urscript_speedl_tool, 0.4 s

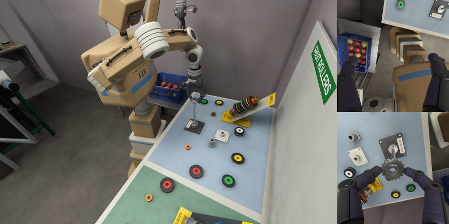R 87 489 665, 1 100 0, -65 0 76, 41, tips 0 -29 146, 0 28 146. L 56 256 993, 0 100 0, -25 0 -97, 126, tips 0 75 146, 0 -74 147. Base. Camera 704, -7 65 76, 99 11 0

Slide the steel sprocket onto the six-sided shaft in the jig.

speedl(in_tool([-0.002, 0.002, 0.045, -0.03, 0.04, 0.00]), a=5) # right
rq_move(203) # right
set_thumb([0.000, 0.000, 0.000]) # right
set_index([0.000, 0.000, 0.000]) # right
speedl(in_tool([0.000, 0.000, 0.000, 0.00, 0.00, 0.00]), a=5) # left
rq_move(0) # left
set_thumb([0.000, 0.000, 0.000]) # left
set_index([0.000, 0.000, 0.000]) # left
set_base([0.000, 0.000, 0.000])
